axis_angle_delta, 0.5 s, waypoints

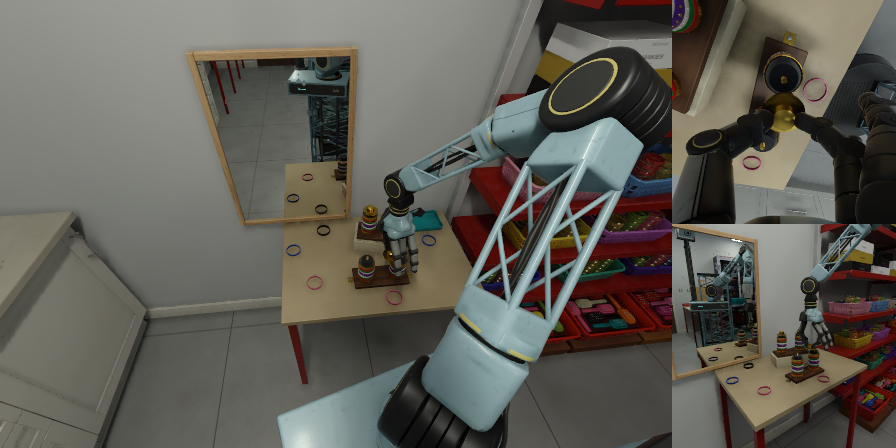R 563 -229 175, -5 0 -100, -100 -3 5, 23, tips 0 -24 175, 30 95 177, 0 22 177, -30 95 176. Base. Camera 16 176 955, 66 -24 -71, -34 -94 0

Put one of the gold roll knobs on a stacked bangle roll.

position: 0.1 -2.4 -0.3; rotation: 0.60 0.47 0.65 0.1; gripper: 0.8; thumb: 0.0 2.0 -0.8; index: 0.0 0.0 0.0; middle: 0.0 -3.0 -1.3; ring: 0.0 0.0 0.0
base: 0.0 0.0 0.0
